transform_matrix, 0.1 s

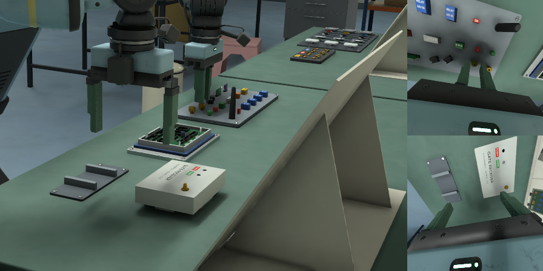R 610 -268 114, 1 0 -100, 100 5 1, 109. L 491 235 43, 0 0 -100, 5 -100 0, 23. Base. Camera 1104 -1095 412, -39 87 -30, 90 43 5
right matrix: -0.050 0.999 0.010 0.610 0.999 0.050 0.001 -0.268 0.000 0.010 -1.000 0.114; gripper: 0.109
left matrix: 0.999 0.054 0.003 0.491 0.054 -0.999 -0.004 0.235 0.003 0.005 -1.000 0.043; gripper: 0.023
base: 0.000 0.000 0.000

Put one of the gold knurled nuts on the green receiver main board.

left matrix: 0.999 0.054 0.003 0.491 0.054 -0.999 -0.004 0.236 0.003 0.005 -1.000 0.039
